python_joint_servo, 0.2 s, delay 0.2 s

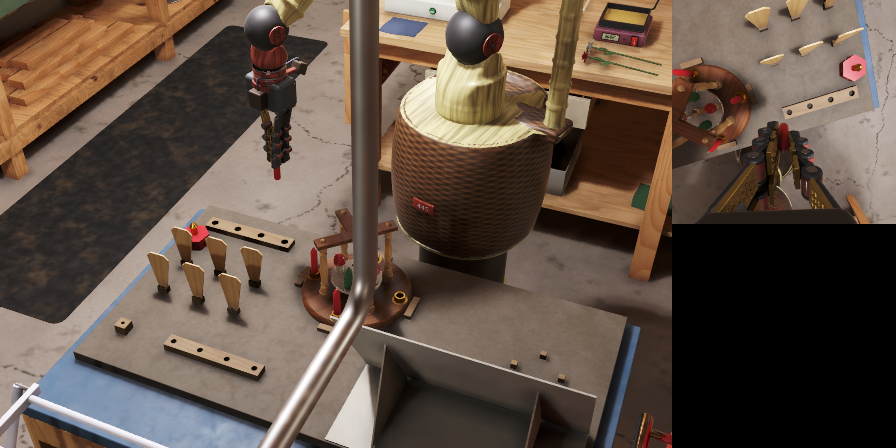R joints 16 1 32 94 -1 52 -17, 532 -141 288, 0 -1 -100, 2 -100 1, 11. Torso joints 290. Base. Camera 1538 907 1245, -59 -52 -62, -65 76 -3
arm.servo_j([0.272, 0.024, 0.564, 1.642, -0.010, 0.904, -0.288])
arm.gripper.move(0.011)
torso.move(0.290)
base.move(0.000, 0.000, 0.000)

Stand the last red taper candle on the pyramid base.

arm.servo_j([0.076, -0.051, 0.551, 1.699, 0.001, 0.943, -0.099])
arm.gripper.move(0.000)
